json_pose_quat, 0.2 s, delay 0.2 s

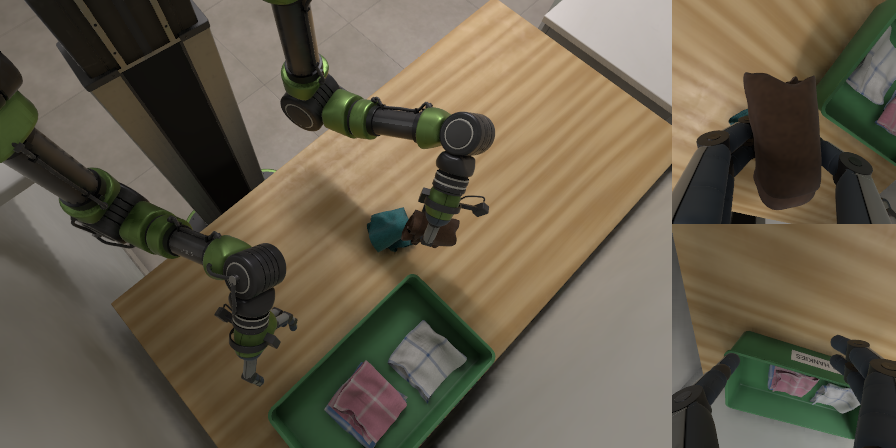R 467 -128 915, 27 -1 -96, -46 87 -14, 100, tips 0 -58 146, 12 58 146, -12 58 146. L 460 267 936, 9 -13 -99, 58 -80 16, 20, tips 0 19 146, 12 -19 147, -12 -17 147. Base. Camera 561 -53 1750, -26 20 -94, 60 80 1
{"right": {"position": [0.467, -0.128, 0.915], "rotation": [0.133, -0.248, 0.959, -0.038], "gripper": 0.100, "thumb": [0.000, -0.058, 0.146], "index": [0.012, 0.058, 0.146], "middle": [-0.012, 0.058, 0.146]}, "left": {"position": [0.460, 0.267, 0.936], "rotation": [0.078, 0.948, 0.308, 0.024], "gripper": 0.020, "thumb": [0.000, 0.019, 0.146], "index": [0.012, -0.019, 0.147], "middle": [-0.012, -0.017, 0.147]}, "base": [0.000, 0.000, 0.000]}

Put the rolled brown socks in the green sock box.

{"right": {"rotation": [0.134, -0.248, 0.959, -0.037], "thumb": [0.000, -0.059, 0.146], "middle": [-0.012, 0.059, 0.147]}, "left": {"position": [0.501, 0.221, 0.937], "rotation": [0.076, 0.973, 0.217, 0.018], "gripper": 0.018, "thumb": [0.000, 0.018, 0.146], "index": [0.012, -0.017, 0.147]}}
